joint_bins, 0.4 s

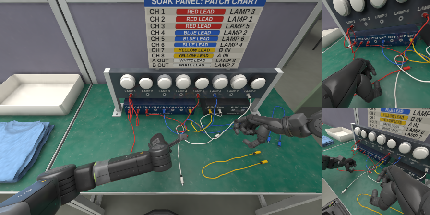R joints -10 78 2 121 97 -50 15, 346 -276 1027, -20 47 -86, 95 31 -6, 13, tips 17 27 106, 17 67 108, 6 43 74, -10 40 66, -21 39 60. L joints 36 16 -77 100 -4 -84 116, 420 -26 843, 20 -35 -91, -86 -50 0, 7, tips 17 -31 106, 18 -63 107, 7 -43 74, -10 -40 66, -21 -39 59. Torso joints 394. Base. Head 0 47. Camera 70 -2 1486, 68 0 -73, 0 -100 0

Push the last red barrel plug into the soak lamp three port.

128 128 128 128 128 128 128 35 128 128 128 128 128 128 128 128 128 128 128 128 128 128 128 126 128 127 124 126 132 129 24 128 128 128 128 128 128 128 128 128 128 128 128 127 128 129 128 128 128 128 128 128
